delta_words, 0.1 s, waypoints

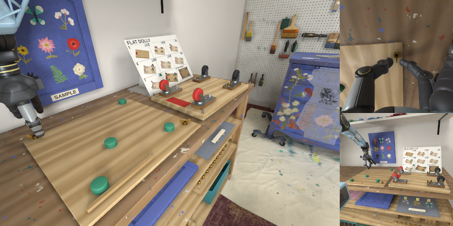R -446 278 434, 0 100 1, -71 -1 71, 16, tips 0 -20 176, 30 125 157, 0 19 178, -30 121 160. Base. Camera 321, -2 48 88, 100 4 0

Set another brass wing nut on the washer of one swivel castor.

R down 4 tipaway 0 close 6t500505500i500500500m500496500r500504497 B500500500
